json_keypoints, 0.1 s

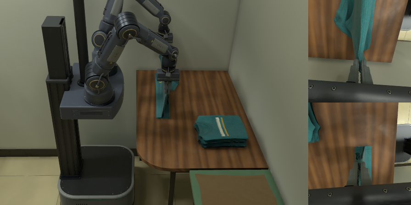R 407 -144 173, 1 0 -100, -100 0 -1, 4. L 408 303 172, -1 3 -100, -100 0 1, 4. Base. Camera 253 -1679 1163, 5 82 -57, 100 -4 3
{"right": {"points": [406.6, -144.7, 293.1, 419.2, -144.4, 173.2, 395.2, -144.3, 173.1]}, "left": {"points": [408.9, 298.7, 292.3, 396.2, 302.7, 172.4, 420.3, 302.6, 172.3]}, "base": [0.0, 0.0, 0.000]}

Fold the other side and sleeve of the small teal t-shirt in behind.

{"right": {"points": [392.9, -144.3, 305.5, 405.9, -144.1, 185.6, 380.4, -144.0, 185.5]}, "left": {"points": [396.1, 298.8, 304.6, 382.2, 302.8, 184.7, 408.3, 302.7, 184.5]}, "base": [0.0, -0.1, 0.000]}
